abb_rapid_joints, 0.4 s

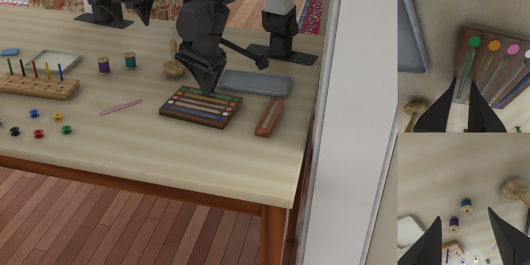R joints 48 15 88 72 91 46, 261 -34 897, 8 5 -100, -4 100 5, 75. L joints 10 10 113 52 73 -77, 368 239 809, 3 -30 -95, 100 5 1, 25. Camera 1263 689 1366, -73 -39 -56, -46 89 -2
T_ROB_R: MoveAbsJ [48.2,14.8,88.2,71.6,91.5,46.2], vmax, fine, tool0;
T_ROB_R: g_MoveTo 75.0;
T_ROB_L: MoveAbsJ [9.6,10.3,113.4,51.8,73.0,-77.1], vmax, fine, tool0;
T_ROB_L: g_MoveTo 24.5;

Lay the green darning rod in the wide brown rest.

T_ROB_L: MoveAbsJ [10.2,10.3,110.6,54.5,73.2,-74.6], vmax, fine, tool0;
